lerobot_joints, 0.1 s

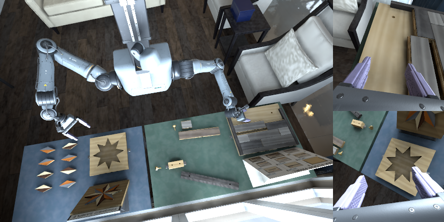R joints 49 134 -50 131 -40 44 -89, 292 -436 342, 35 45 -82, 56 -80 -20, 94. L joints -39 50 26 107 -16 -82 -69, 277 706 57, 0 79 -62, 100 0 0, 73. Torso joints 432. Base. Camera 692 48 1331, -41 4 -91, 17 98 -4
{"right_j1.pos": 48.6, "right_j2.pos": 134.4, "right_j3.pos": -49.6, "right_j4.pos": 131.4, "right_j5.pos": -39.8, "right_j6.pos": 44.4, "right_j7.pos": -89.5, "right_grip.pos": 100, "left_j1.pos": -39.1, "left_j2.pos": 49.7, "left_j3.pos": 25.7, "left_j4.pos": 107.1, "left_j5.pos": -15.5, "left_j6.pos": -82.2, "left_j7.pos": -69.0, "left_grip.pos": 77, "t1.pos": 432.4, "forward.pos": 0.0, "left.pos": 0.0, "turn_left.pos": 0.0}

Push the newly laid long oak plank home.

{"right_j1.pos": 48.5, "right_j2.pos": 134.4, "right_j3.pos": -49.5, "right_j4.pos": 131.4, "right_j5.pos": -39.8, "right_j6.pos": 44.4, "right_j7.pos": -89.5, "right_grip.pos": 100, "left_j1.pos": -39.9, "left_j2.pos": 51.5, "left_j3.pos": 22.6, "left_j4.pos": 105.5, "left_j5.pos": -13.7, "left_j6.pos": -81.0, "left_j7.pos": -66.7, "left_grip.pos": 77, "t1.pos": 432.4, "forward.pos": 0.1, "left.pos": 0.0, "turn_left.pos": 0.0}
